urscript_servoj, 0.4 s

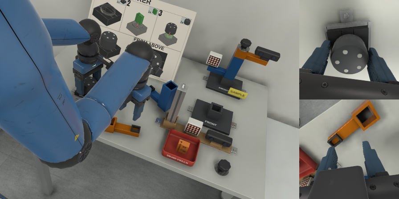R joints -3 10 84 0 -94 -165, 498 -196 891, 0 0 -100, 21 98 0, 50. L joints -25 31 46 0 -76 105, 548 -1 851, 0 0 -100, -99 17 0, 68. Torso joints 815. Base. Camera -24 -408 1529, 67 20 -71, 44 -88 17
servoj([-0.0451, 0.1691, 1.4748, 0.0038, -1.6385, -2.8814]) # right
rq_move(119) # right
servoj([-0.4320, 0.5343, 0.7967, 0.0035, -1.3317, 1.8307]) # left
rq_move(70) # left
set_torso([0.815])
set_base([0.000, 0.000, 0.0000])

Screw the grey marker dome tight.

servoj([-0.4334, 0.5308, 0.8028, 0.0040, -1.3324, 2.7213]) # left
set_base([0.000, 0.000, 0.0002])
